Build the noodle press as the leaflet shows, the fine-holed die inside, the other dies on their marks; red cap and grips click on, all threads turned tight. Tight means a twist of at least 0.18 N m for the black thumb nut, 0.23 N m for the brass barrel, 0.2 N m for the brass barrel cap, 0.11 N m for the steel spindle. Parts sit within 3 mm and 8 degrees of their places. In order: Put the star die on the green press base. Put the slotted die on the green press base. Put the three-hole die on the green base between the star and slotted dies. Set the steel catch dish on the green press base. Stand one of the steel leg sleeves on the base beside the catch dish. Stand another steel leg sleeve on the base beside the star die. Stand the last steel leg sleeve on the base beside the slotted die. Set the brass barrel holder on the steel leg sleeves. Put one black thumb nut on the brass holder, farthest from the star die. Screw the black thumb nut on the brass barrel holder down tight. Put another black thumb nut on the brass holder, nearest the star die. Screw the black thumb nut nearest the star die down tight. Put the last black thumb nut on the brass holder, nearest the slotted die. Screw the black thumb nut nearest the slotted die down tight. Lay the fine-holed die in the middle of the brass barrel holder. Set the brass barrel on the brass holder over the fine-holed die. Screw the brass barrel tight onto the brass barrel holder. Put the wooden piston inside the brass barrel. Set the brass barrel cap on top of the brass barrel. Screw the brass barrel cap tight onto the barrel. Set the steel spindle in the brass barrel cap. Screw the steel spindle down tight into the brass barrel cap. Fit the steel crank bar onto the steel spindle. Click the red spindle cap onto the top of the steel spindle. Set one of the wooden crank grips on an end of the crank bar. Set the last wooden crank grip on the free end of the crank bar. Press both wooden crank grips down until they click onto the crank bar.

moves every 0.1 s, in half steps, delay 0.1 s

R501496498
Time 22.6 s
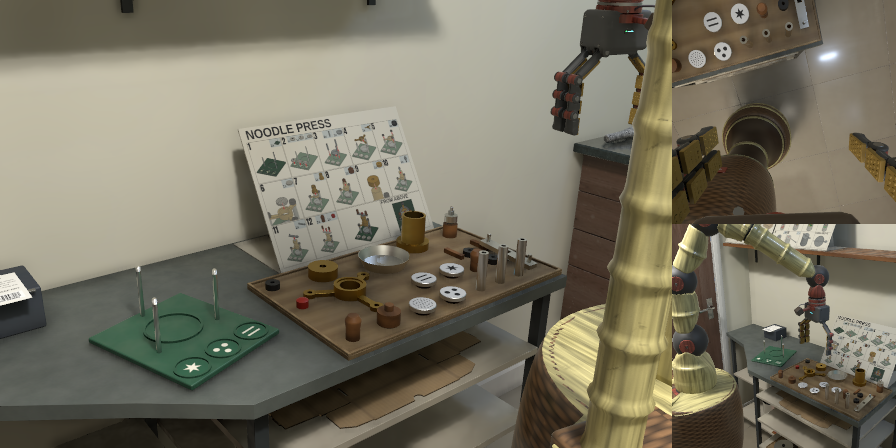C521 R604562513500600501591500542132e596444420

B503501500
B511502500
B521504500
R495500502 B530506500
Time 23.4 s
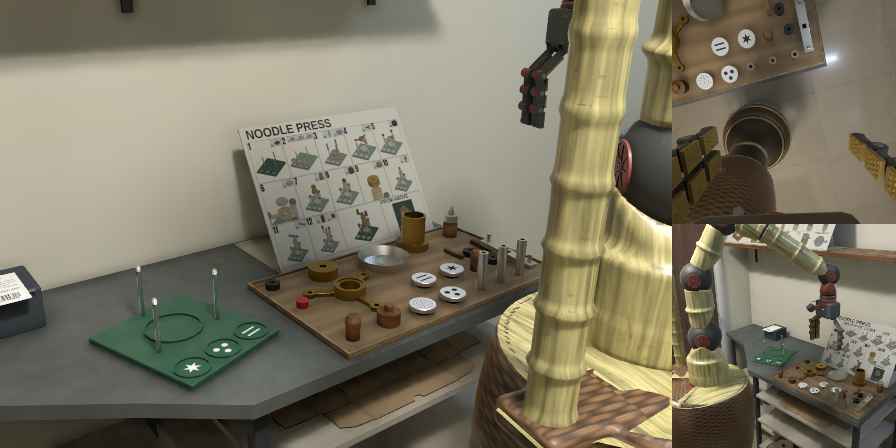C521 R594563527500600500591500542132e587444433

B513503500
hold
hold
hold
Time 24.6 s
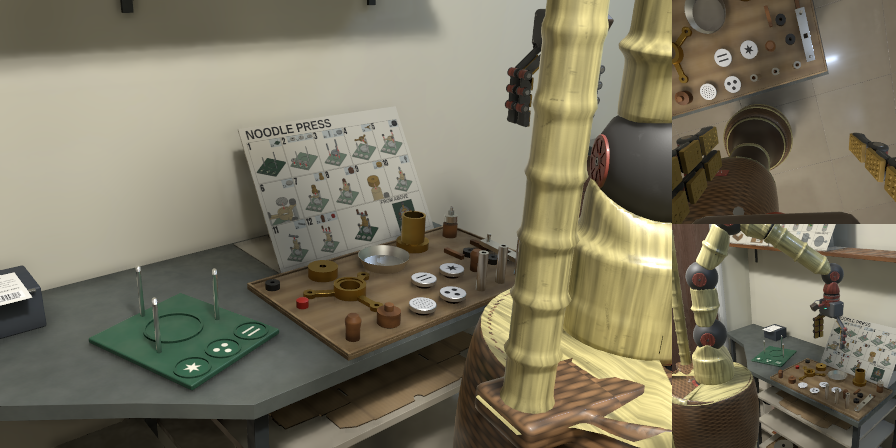C521 R590565531500600500592500538132e583444439

R440590539500532500500
R434600538500536500500
R432600538502536501460
R432600538504536501460
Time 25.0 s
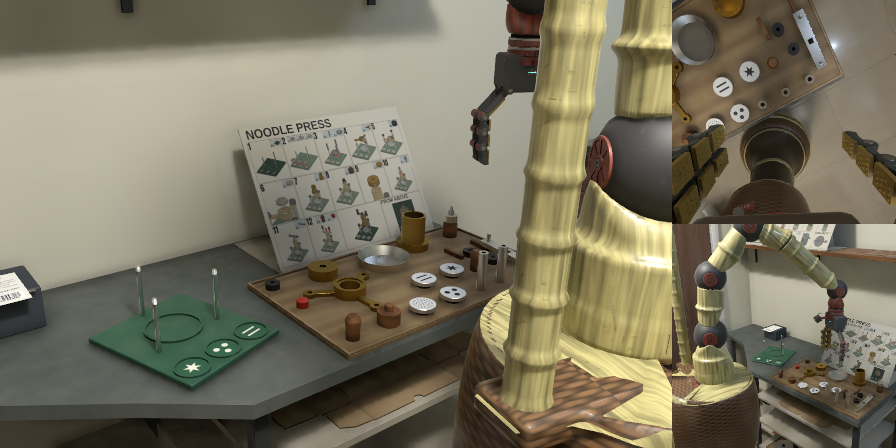C521 R578584540501600499599499516117e580451454

R434598538504536501460
R439592536502534501462
R446584534502530501500
R455572527502524501500
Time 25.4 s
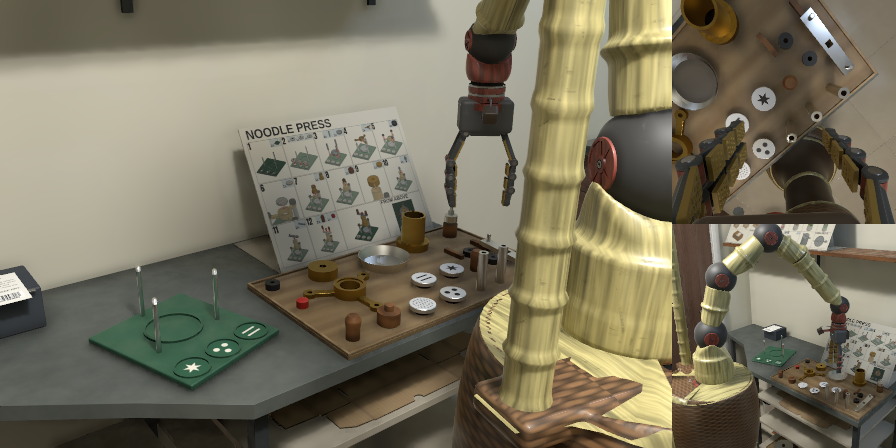C521 R564604548501600499600499491081e574461471

R464560519504520501500
R476544513503514503500
R487530506501508503500
R496516501
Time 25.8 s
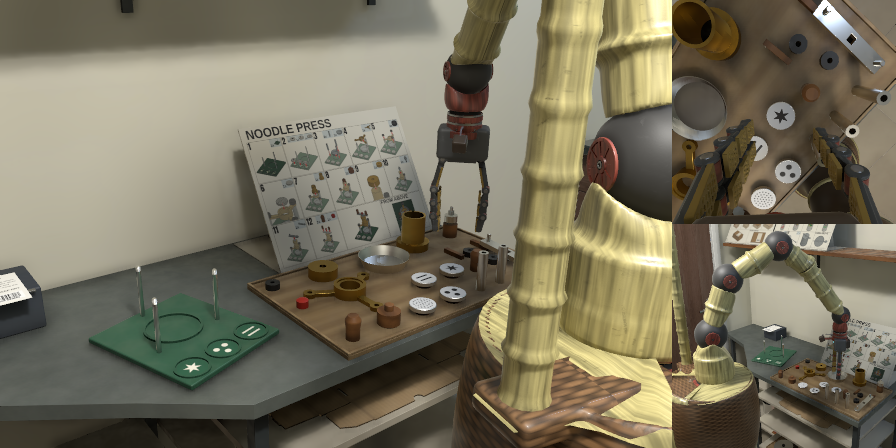C521 R558616552500600500598500478066e570470481

R498504499502502501500
hold
hold
hold
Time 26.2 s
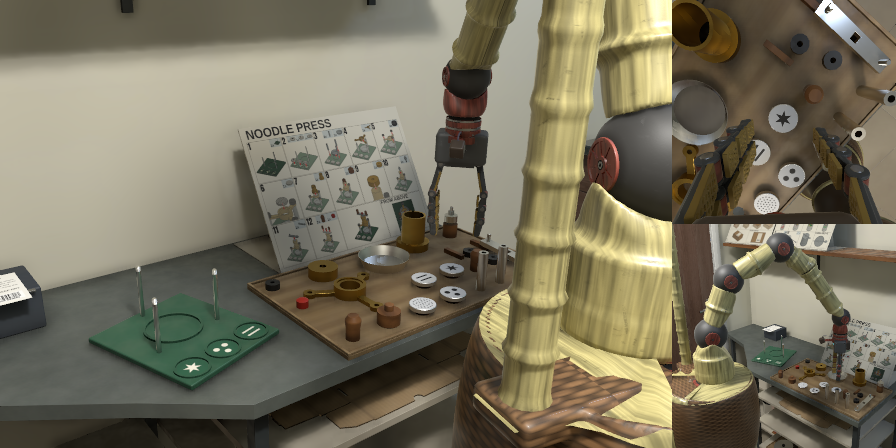C521 R557618553500600500597500477066e569471482

hold
R501496498
R501494496
hold
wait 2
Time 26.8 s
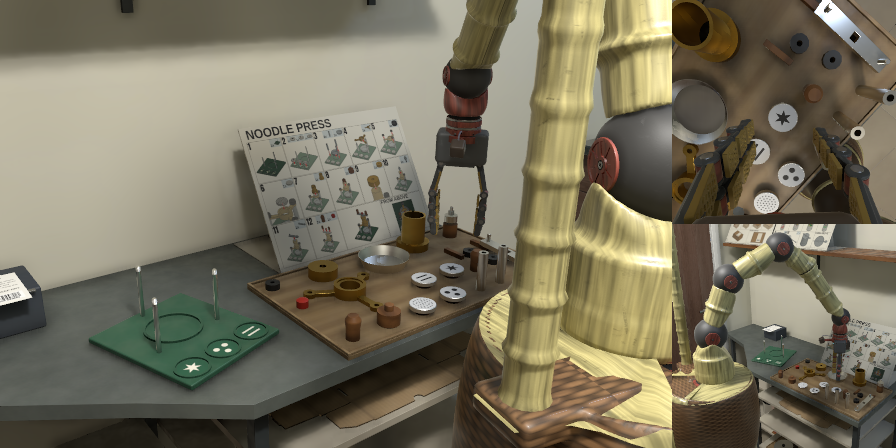C521 R557617552500600500597500477066e569471482

R501528498
R499560497
R498578495500498500500
R498570499
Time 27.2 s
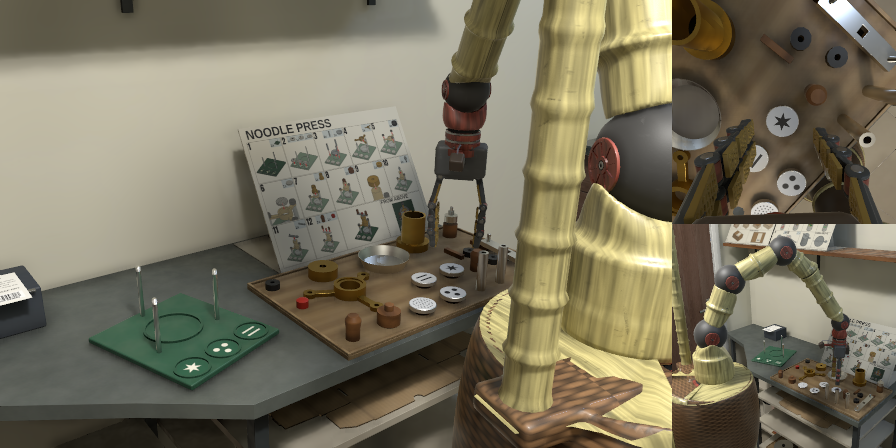C521 R557626552500600500597500477066e569475485

R501552498
R501534496502500501500
R501512498
R499504496
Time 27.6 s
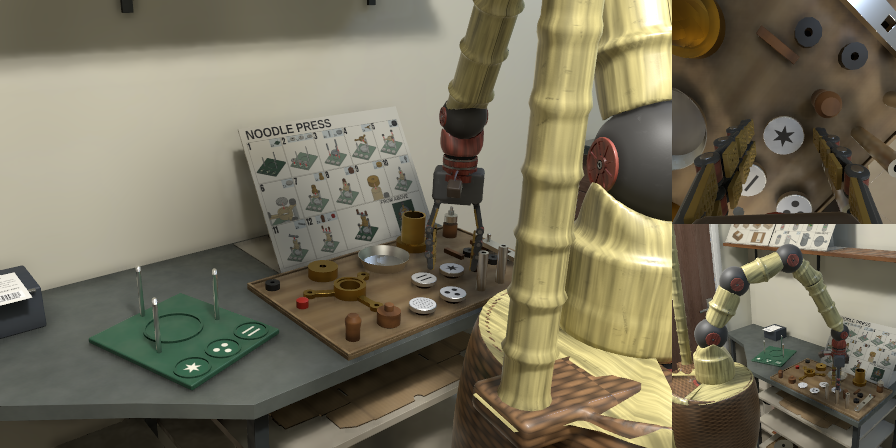C521 R557636553500600500598500478066e568482491

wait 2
R501496498500500500460
R501496498500500500460
R501496498500500500460
hold
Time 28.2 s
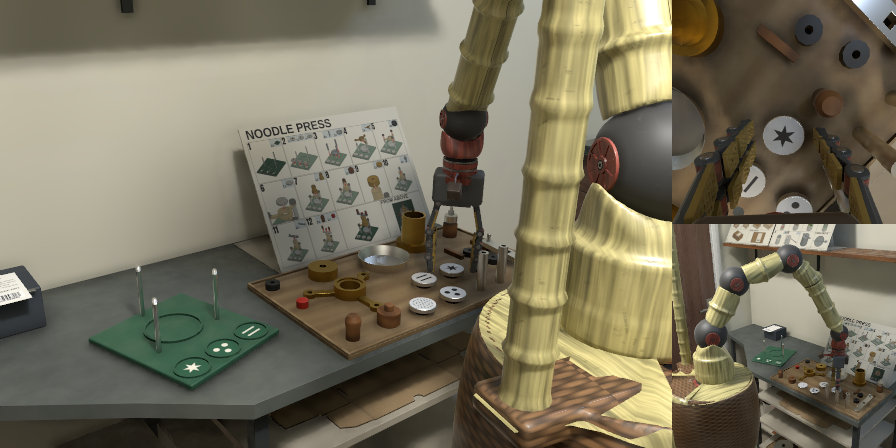C521 R557636552500600501598500478066e568482491

hold
R501496498500500500460
R501496498500500500460
R501496498500500500460
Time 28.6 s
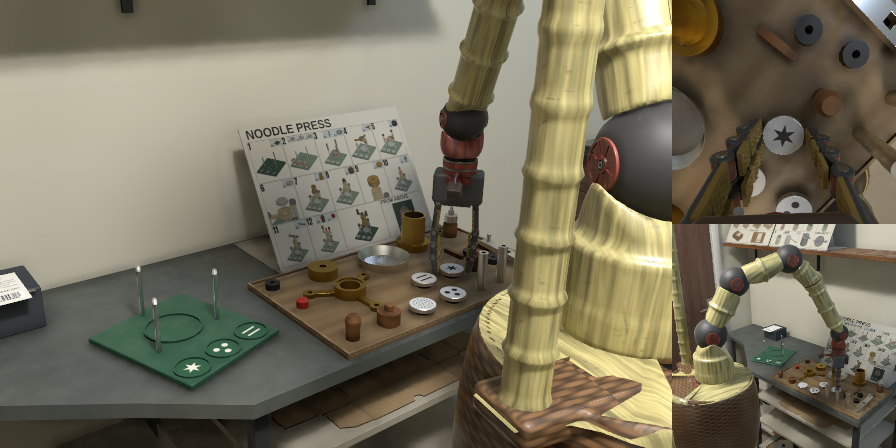C521 R557636552500600500598500478046e568482491

R501498498502500501490
R501498498502500501490
R501498498500500500490
hold
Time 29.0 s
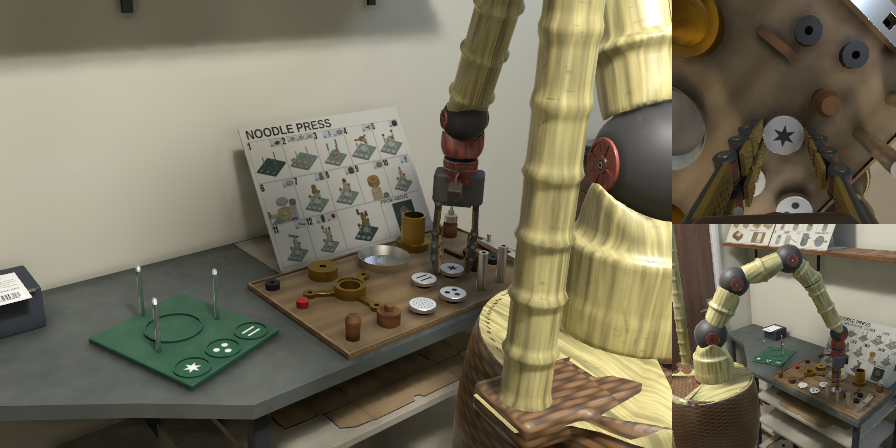C521 R557636552499600501598501478045e568482491

hold
hold
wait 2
R492478493500498500500
R481460483
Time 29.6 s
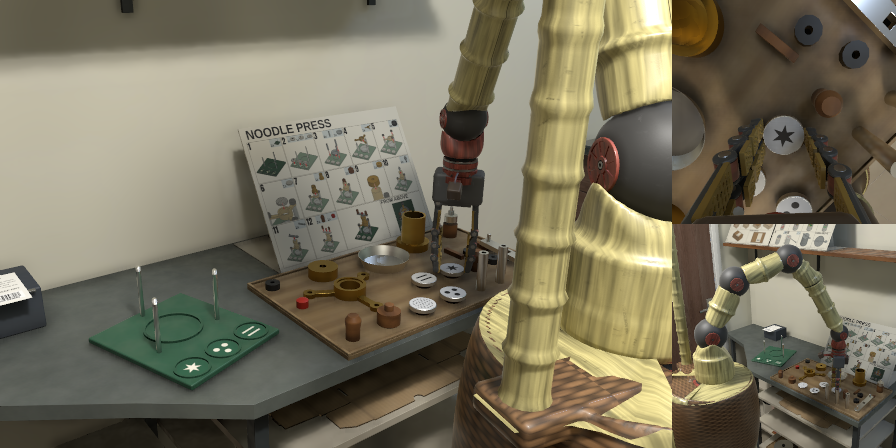C521 R557636552500600500598500478045e568482491

R450454460500494500500
R420468432500492500500
R398482416500492500500
R388492413500492500500
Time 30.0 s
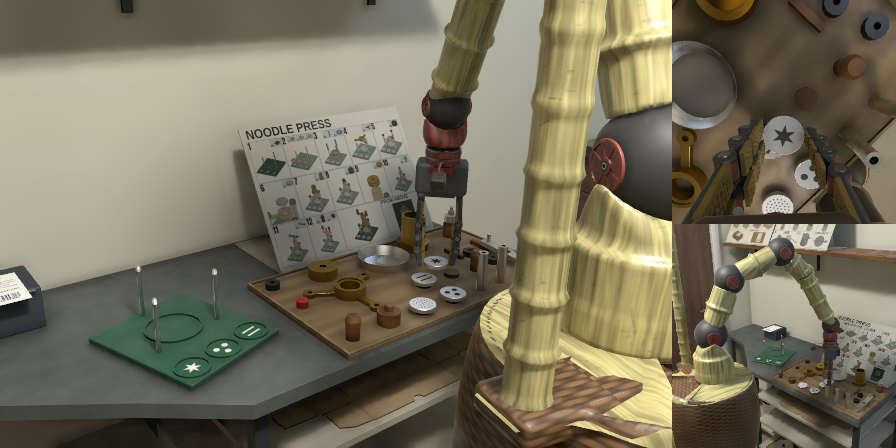C521 R545629543500600501598500482045e563476484

R389496411498490499500
R390496413497490501500
R391498412497490501500
R391498412499490502500
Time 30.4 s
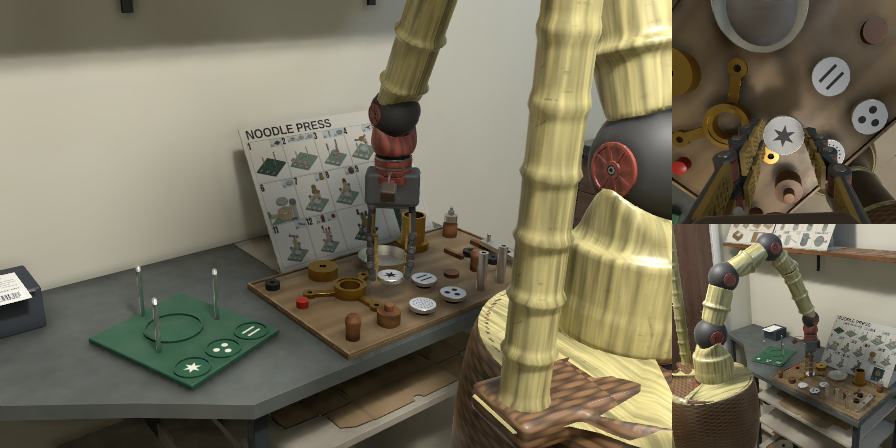C521 R522629525501600501599499489045e550472474

R392498410499492502500
R391498412499492504500
R388496413497490503500
R388496413497490501500
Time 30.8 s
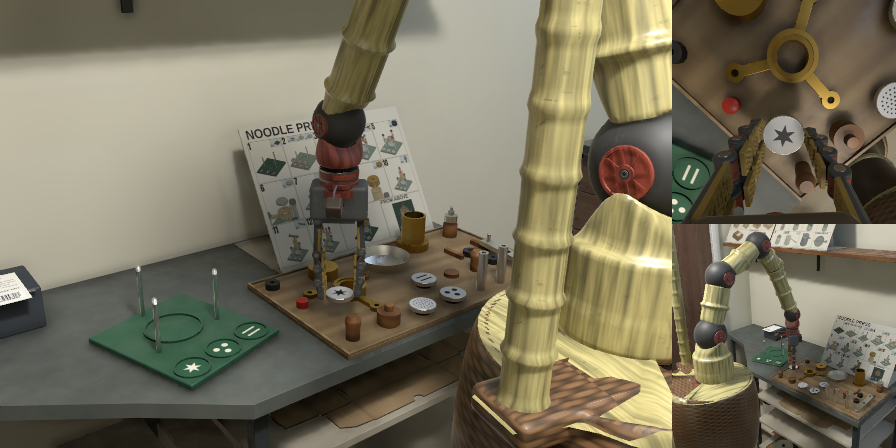C521 R499629507501600501600499495045e537472465

R388496413497492501500
R391498412499492502500
R390498413499490504500
R392498414499490502500
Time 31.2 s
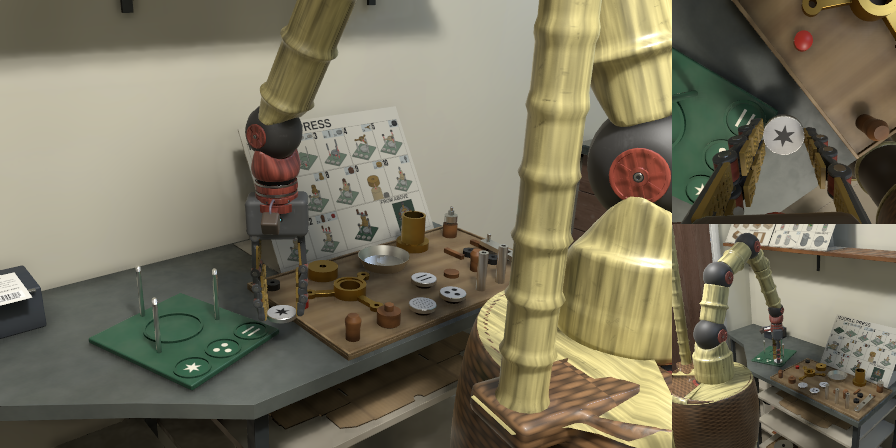C521 R475629489501600501600499502045e525473455

R399498419497492501500
R407500427497492501500
R424502440
R440504454499496504500
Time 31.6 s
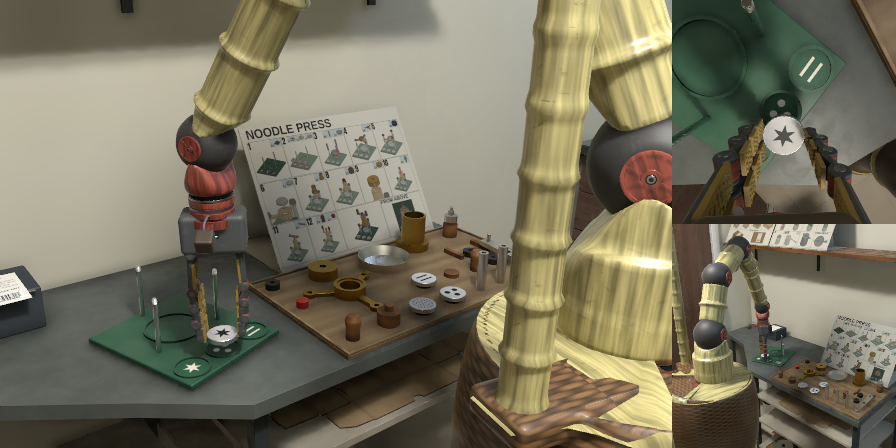C521 R455629473501600501600499508045e513477446

R462508470
R481510483499498502500
R494508494
hold
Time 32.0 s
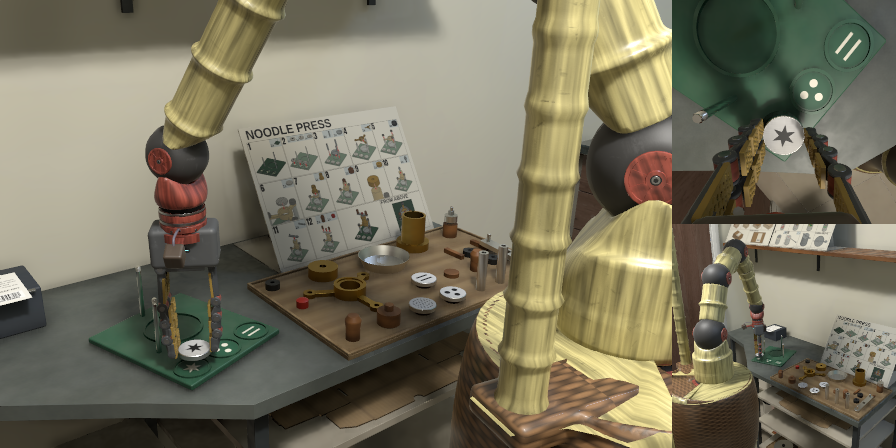C521 R447632467501600500600499510045e508480442

hold
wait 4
R504494499
hold
hold
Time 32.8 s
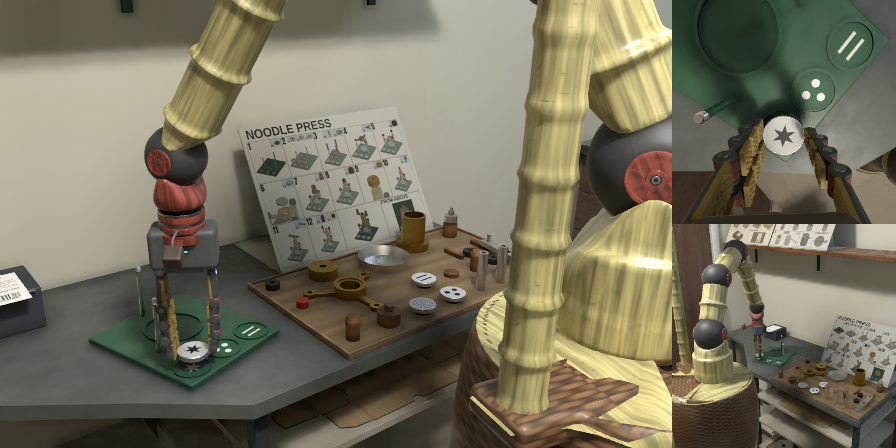C521 R447632467500600500600500510045e508481442

hold
R499506496
R499514491
R499516491
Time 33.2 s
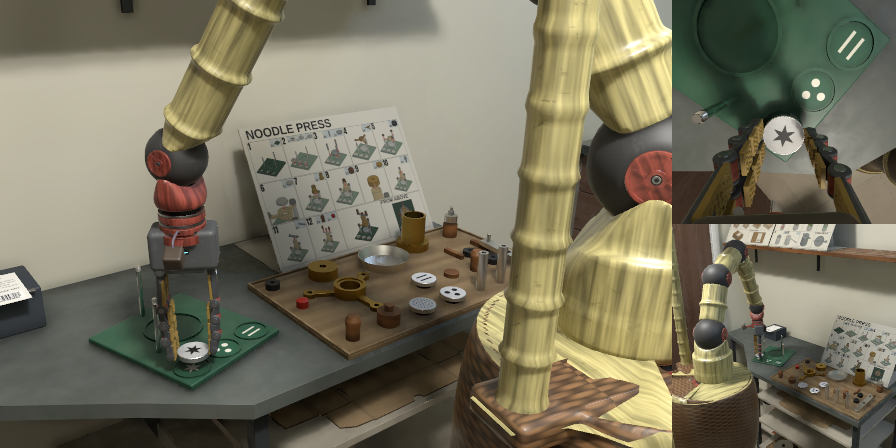C521 R447633467500600500600500510045e508481442

R500510494
R501506496
R503504497
R503504499
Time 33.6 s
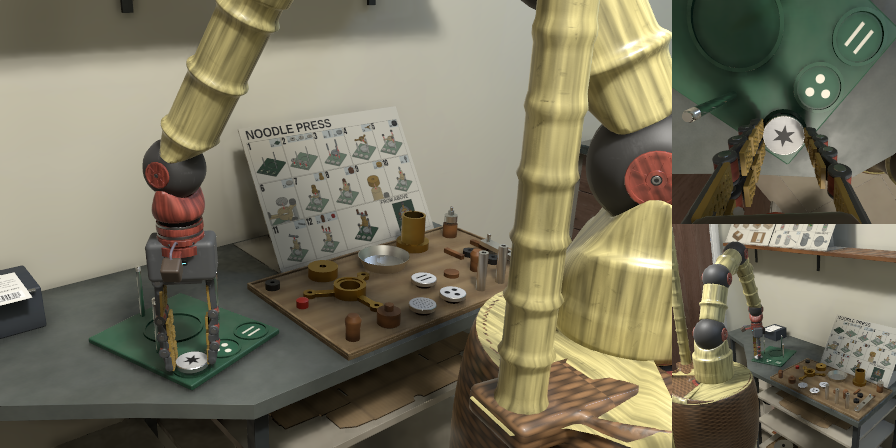C521 R447636466500600500600500510045e506483442

R502504501
R502502501
hold
hold
R503498499502500501521
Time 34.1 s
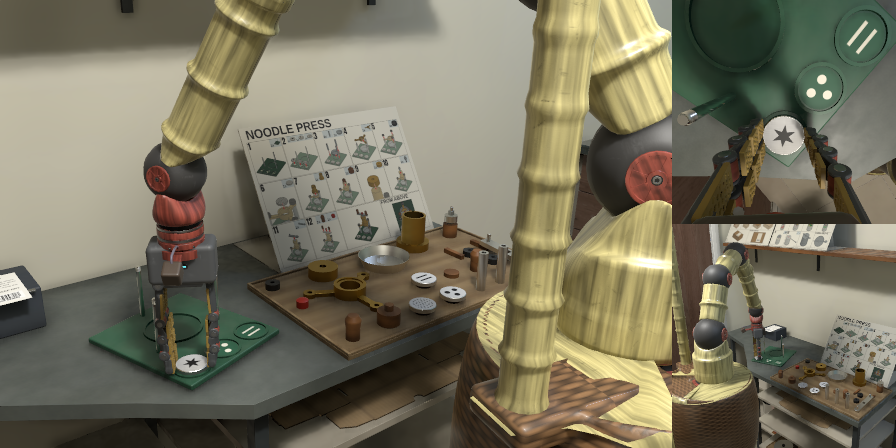C521 R447637466500600500600500510045e505484442

hold
R503498499500500500500
R503498499
hold
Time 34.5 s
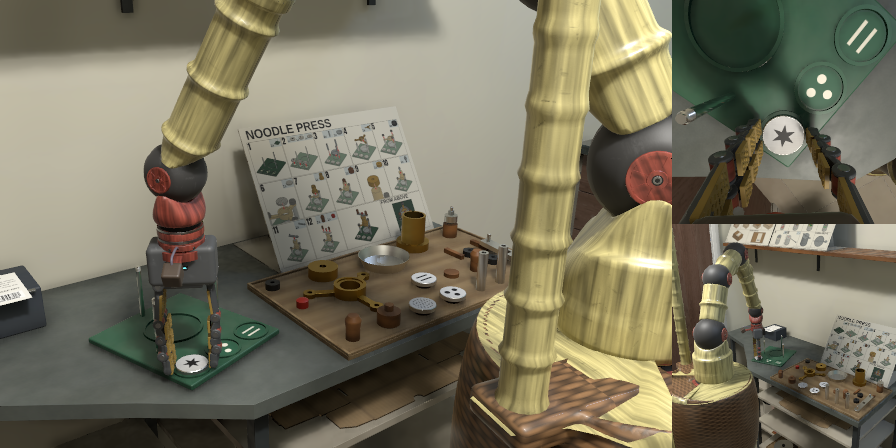C521 R447637466500600501600500510054e505484442

hold
hold
hold
R506486502
R513466506
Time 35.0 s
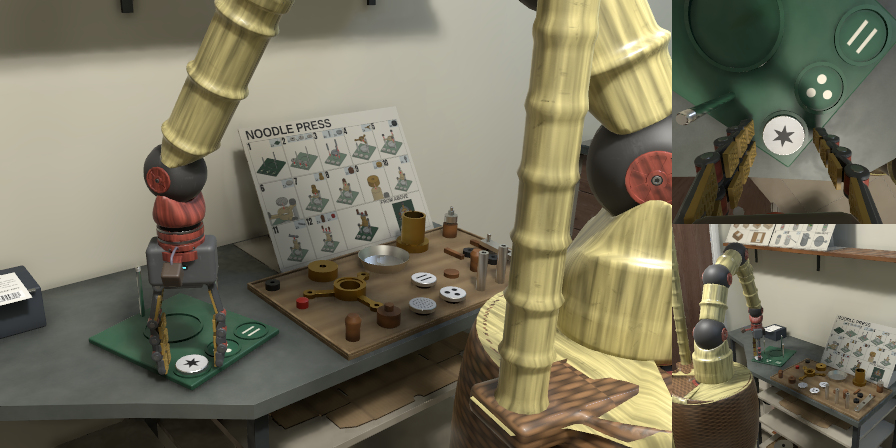C521 R447637466500600501600500510066e505484442

R534454524
R566456548
R592466570
R603474580500498500500
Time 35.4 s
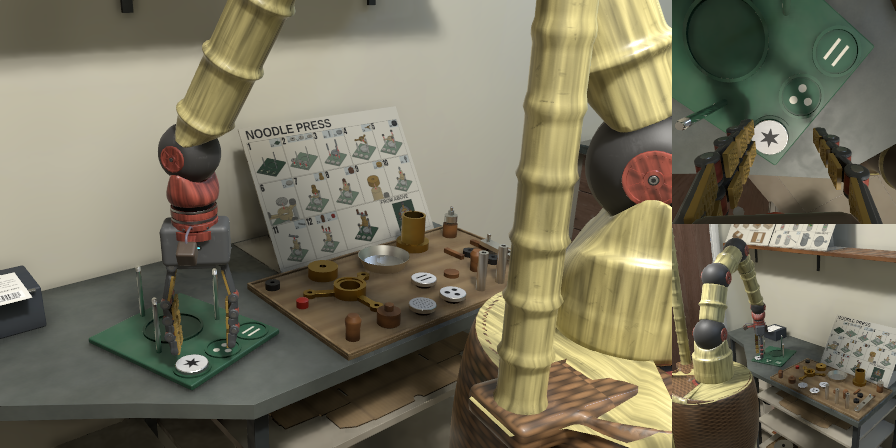C521 R453630471500600501600500510066e512478444

R607482583
R608486584
R608486584
R610484585
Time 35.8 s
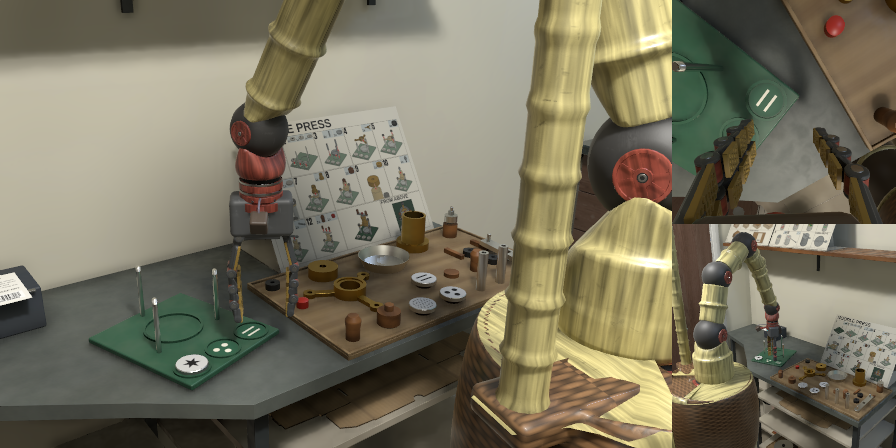C521 R475627488499600500599501511066e525472452

R610486585
R610486585
R608486584501498498500
R608484586
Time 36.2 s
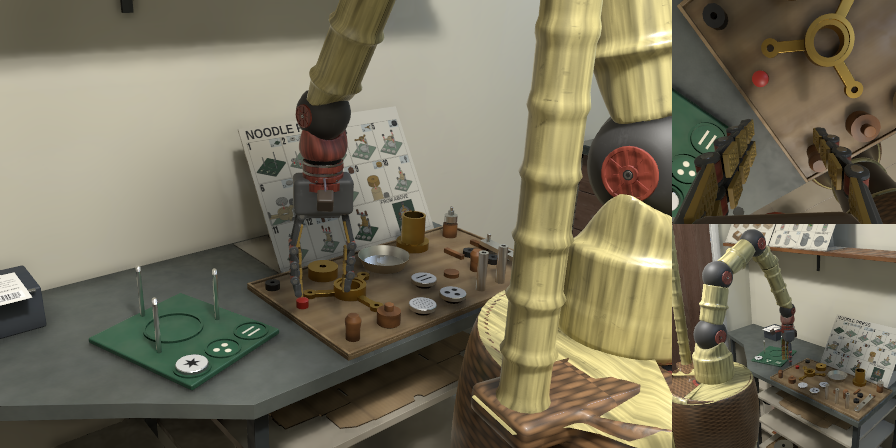C521 R497624505499600500599501511066e537469461

R610486587
R610486587
R605488583
R598488578
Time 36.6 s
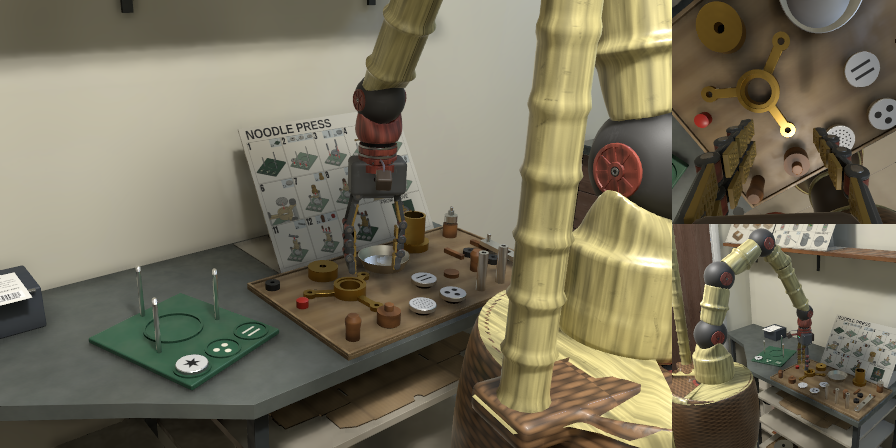C521 R519622523499600500599501511066e550468469

R587492568
R571494556
R553500542
R535508527
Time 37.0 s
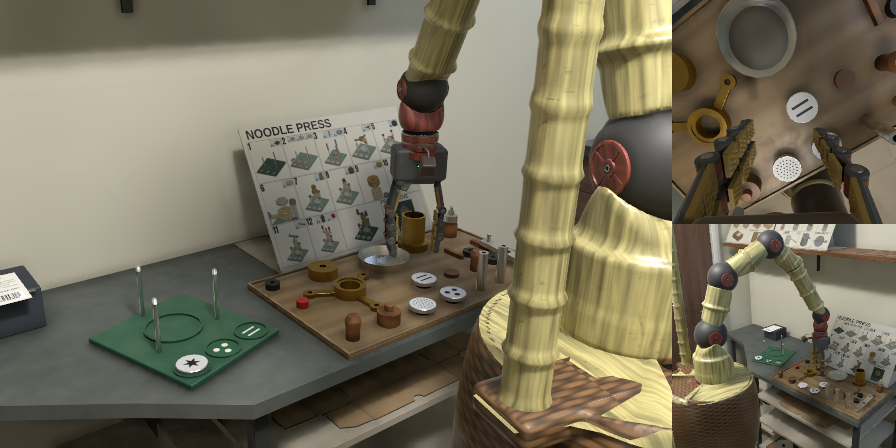C521 R537621537499600500599501511066e559469475

R520510515
hold
R502498501502498501500
hold
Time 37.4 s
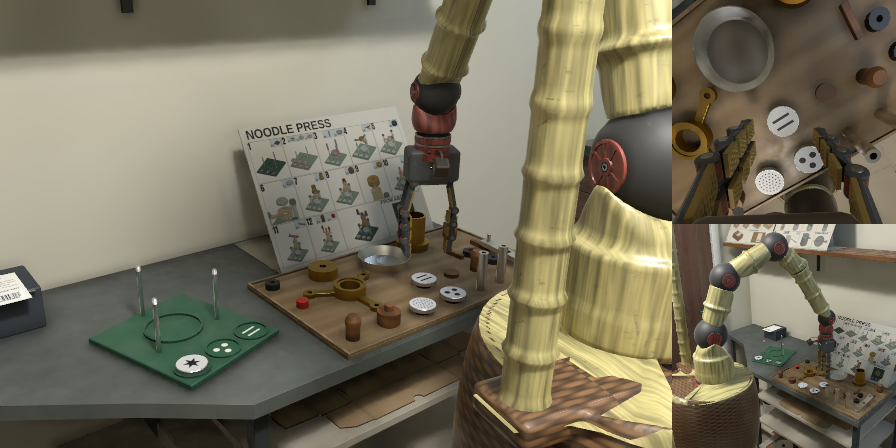C521 R542623541500600500599500512066e561471478

R501496496500500500500
R501510498
R499532497
R499550497
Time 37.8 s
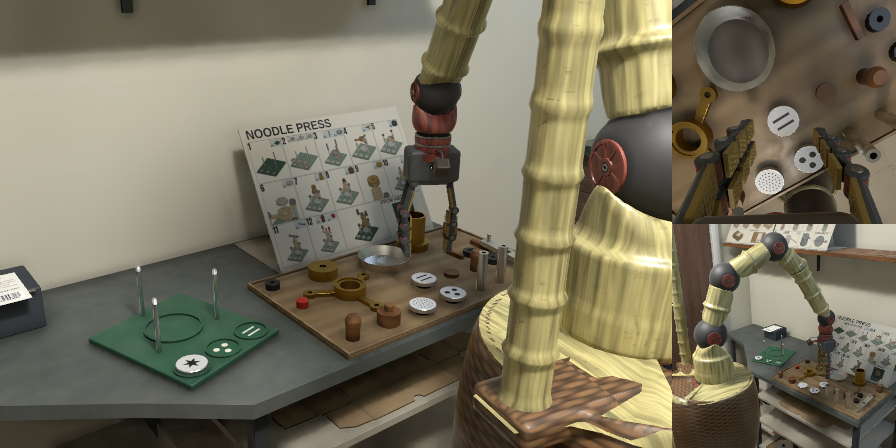C521 R542623541500600501599500512066e561472479

R500552500
R503544499
R503532497
R501516496
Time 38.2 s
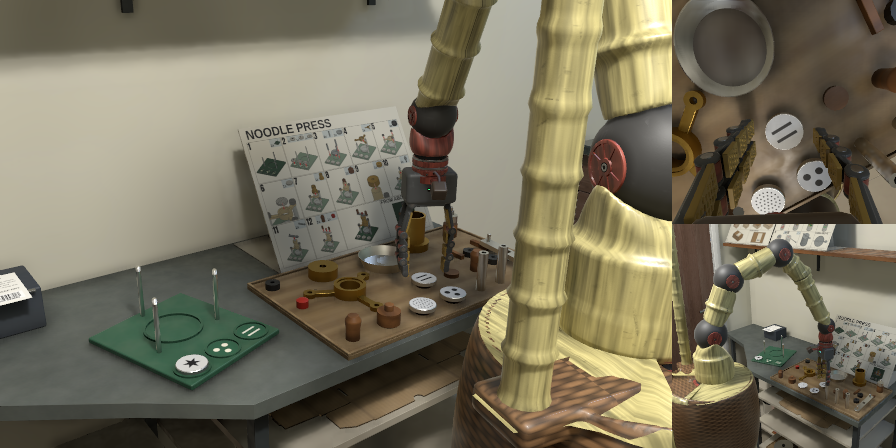C521 R542634541500600500599500512066e559478484

R501504498
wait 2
R501496498500500500460
R501496498500500500460
R501496498500498500460
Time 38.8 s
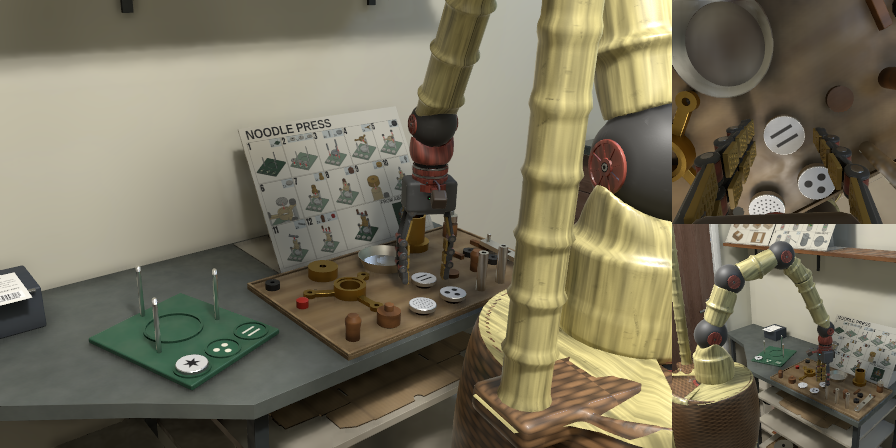C521 R542636541500600500599500512066e559480485

hold
R503498499502500501460
R503498499502500501460
R503498499499500502460
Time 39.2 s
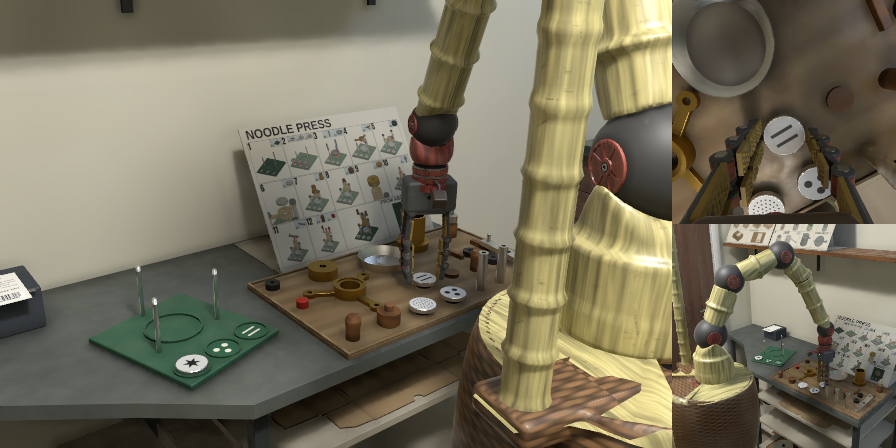C521 R542636541500600501599500513046e559480485

R501496498499500502490
R501496498500500500490
R501496498500500500490
hold
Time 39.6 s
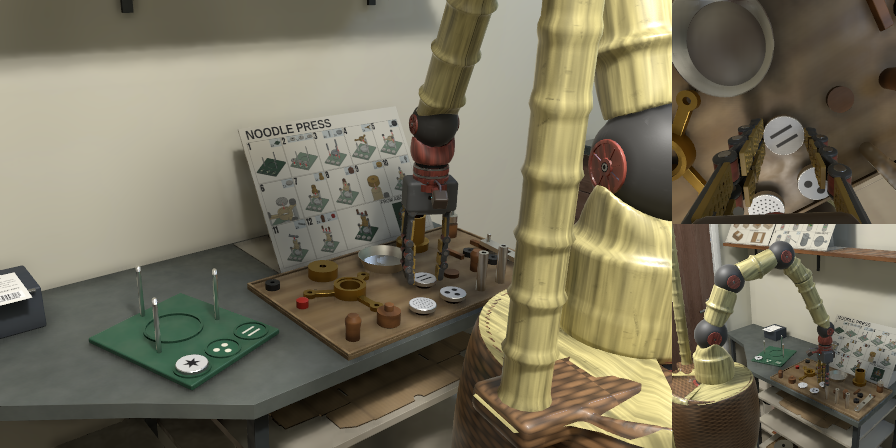C521 R542636541499600501599500513045e559479485

hold
hold
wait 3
R494478494500498500500
R480460485500496500500
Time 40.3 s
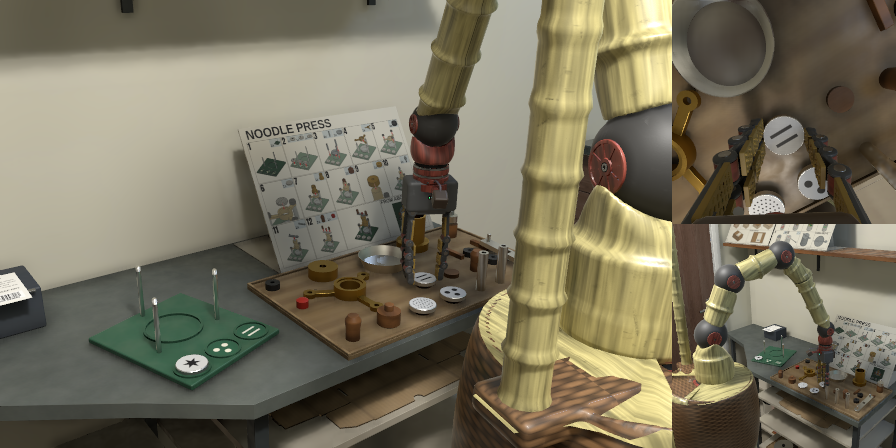C521 R542636541499600501599501513045e559480485

R445454464501492498500
R412466442501488498500
R389480430500486500500
R383490423497486501500
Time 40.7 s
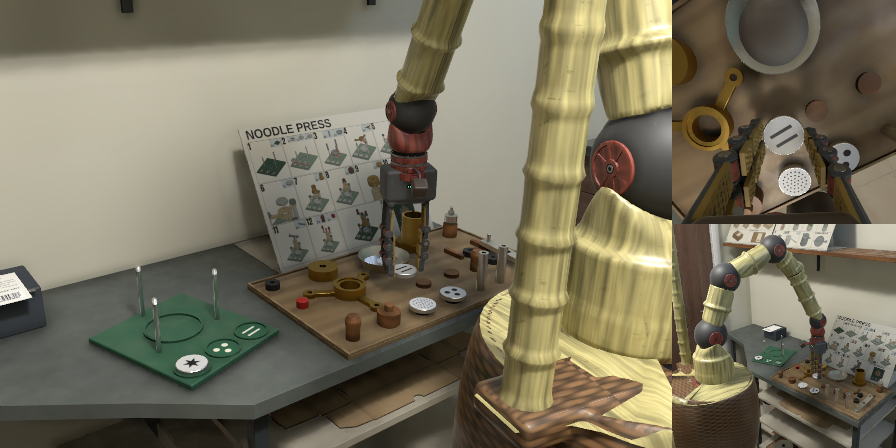C521 R528629533500600501598499519045e554474478

R381496423497486501500
R381496423499486502500
R381496421499486502500
R381494421499486502500
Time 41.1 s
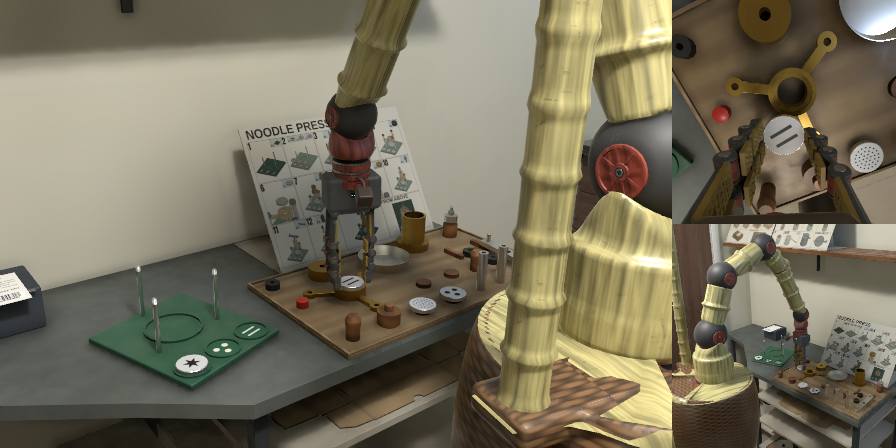C521 R503628517501600501596499529045e541473469

R383496423497488501500
R386498427497488503500
R396502434497488503500
R412506442499490502500
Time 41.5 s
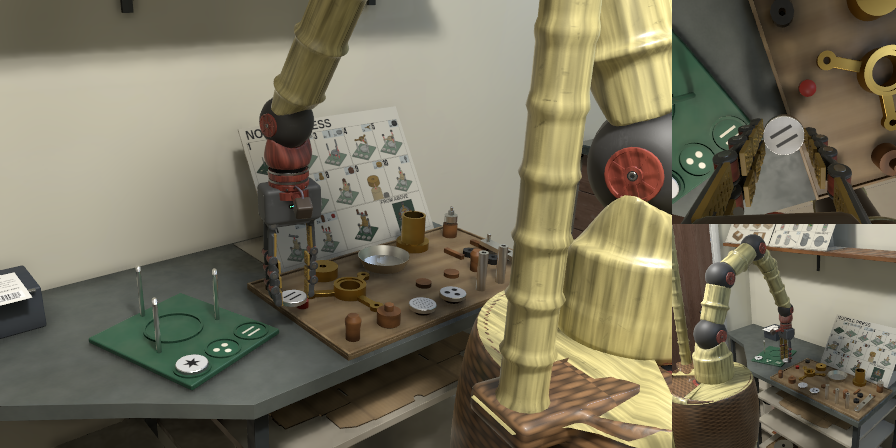C521 R479628502501600501593499537045e528475461

R433512456499492502500
R452518467499494502500
R474522483499496504500
R494522494499498502500
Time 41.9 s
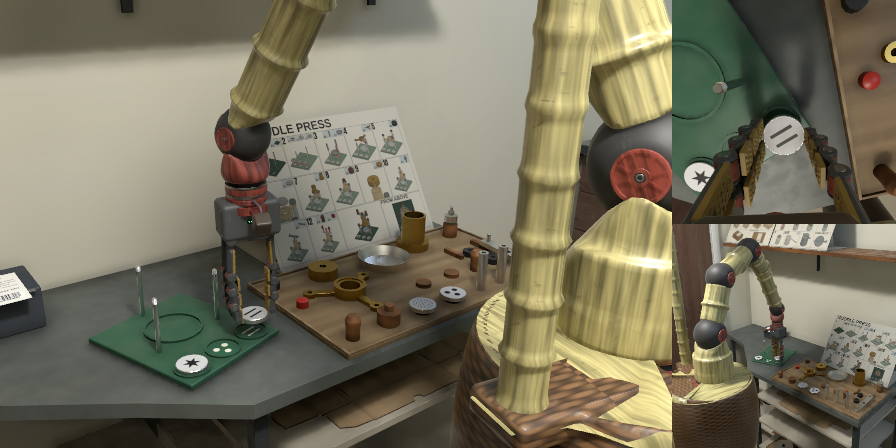C521 R465631493501600501591499542045e519478456

R502514501
hold
hold
hold
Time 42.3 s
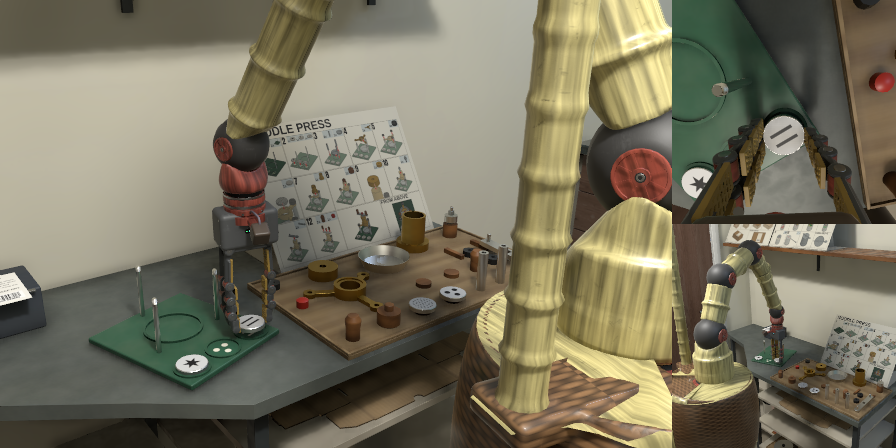C521 R465634493500600500590500543045e517481457

R504500499500498500500
R504502499499496502500
R504504499
R503504499
R503504499
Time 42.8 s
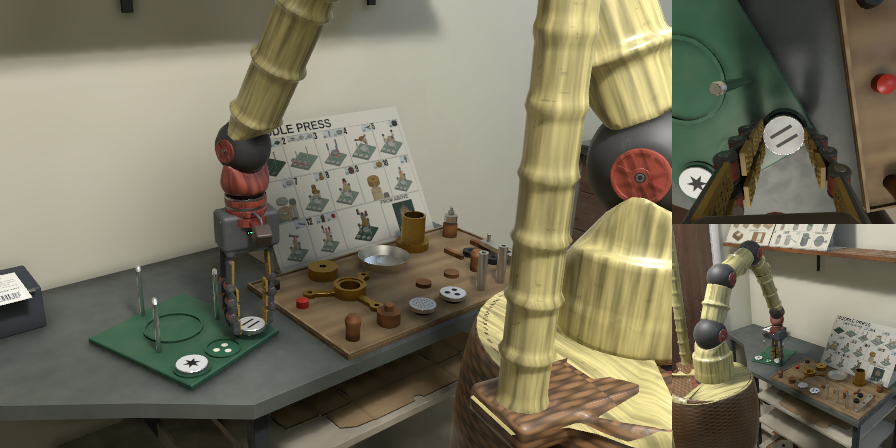C521 R465635493499600500590500544045e517481457

R503504499
hold
R503500499
hold
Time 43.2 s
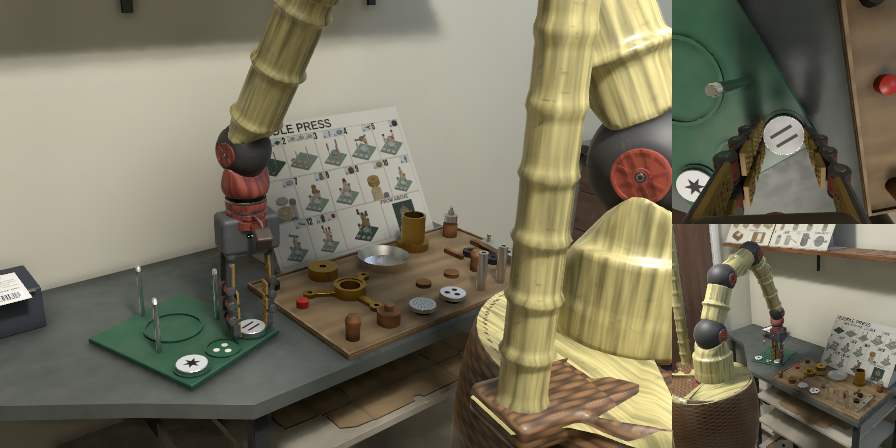C521 R465636493499600500590500544045e516482458

hold
R503496499500500500521
hold
hold
hold
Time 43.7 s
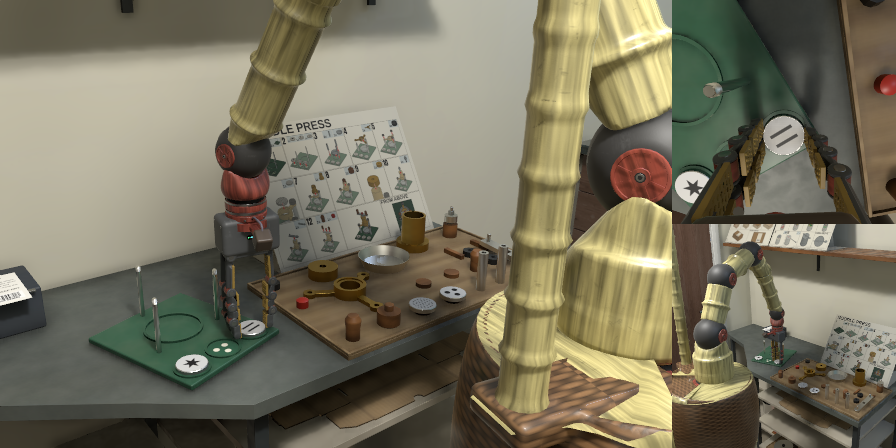C521 R465637493500600500590500544045e516482458

hold
hold
hold
R503496499
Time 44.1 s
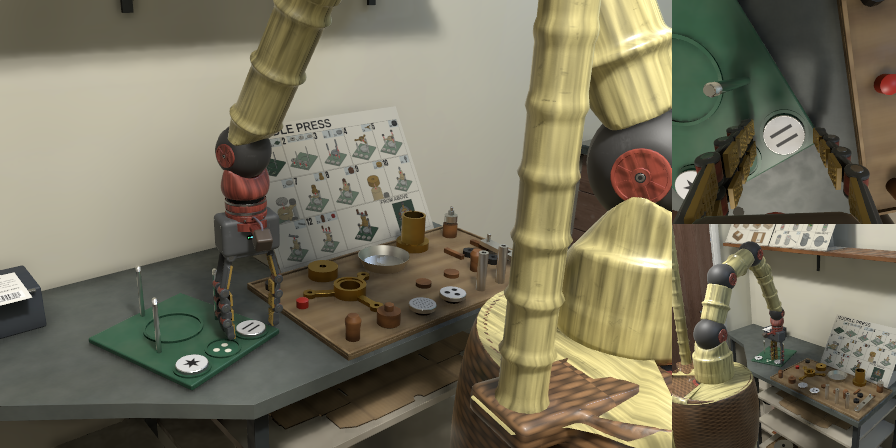C521 R465637493500600500590500544066e516482458

R504492499500502500500
R510476501500506500500
R525458508500512500500
R559452520500520500500
